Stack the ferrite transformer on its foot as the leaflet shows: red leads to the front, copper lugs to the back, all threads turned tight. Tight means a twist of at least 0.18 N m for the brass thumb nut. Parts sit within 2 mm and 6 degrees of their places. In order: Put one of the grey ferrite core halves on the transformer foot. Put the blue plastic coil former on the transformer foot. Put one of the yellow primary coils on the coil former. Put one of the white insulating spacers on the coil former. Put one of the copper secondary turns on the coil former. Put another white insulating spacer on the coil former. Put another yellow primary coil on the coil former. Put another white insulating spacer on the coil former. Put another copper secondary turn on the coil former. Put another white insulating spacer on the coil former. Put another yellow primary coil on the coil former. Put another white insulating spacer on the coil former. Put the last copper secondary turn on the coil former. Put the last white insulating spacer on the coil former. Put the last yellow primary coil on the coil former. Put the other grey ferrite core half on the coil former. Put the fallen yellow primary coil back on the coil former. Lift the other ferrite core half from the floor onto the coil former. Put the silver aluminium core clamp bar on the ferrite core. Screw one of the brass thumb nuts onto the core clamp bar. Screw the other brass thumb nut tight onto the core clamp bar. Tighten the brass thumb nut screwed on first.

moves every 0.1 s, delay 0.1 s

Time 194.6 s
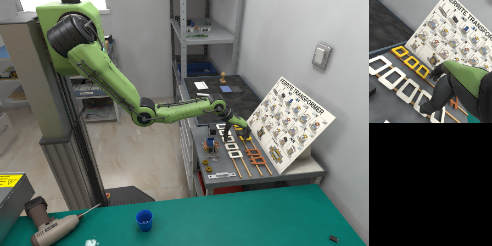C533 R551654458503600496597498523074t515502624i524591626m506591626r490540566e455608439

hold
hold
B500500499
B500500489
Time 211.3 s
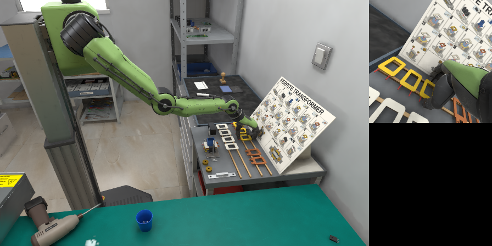C533 R567662470502600502599498513048t515515624i523578625m506578625r490540563e473600445

hold
Rr500498500
hold
hold
Ri499494499r500499501
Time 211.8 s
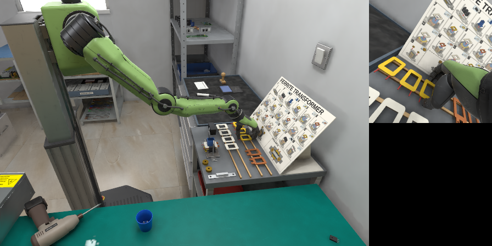C533 R567662470502600502599498513048t515515624i524577625m506577626r490537562e473600445

Rr500499501
Rr500499501
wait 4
R498493500
R496486500
R491483499499499500500
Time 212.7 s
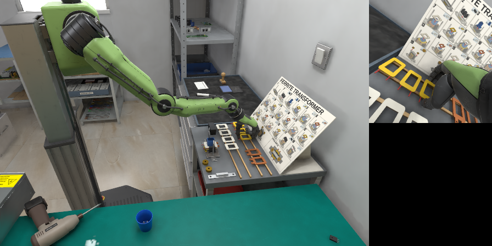C533 R566659470502600502599498513048t515515624i524577625m506577626r490537563e471601444

R483484499
R472484499499498500500
R464484499498497500500
R460485499498496500500
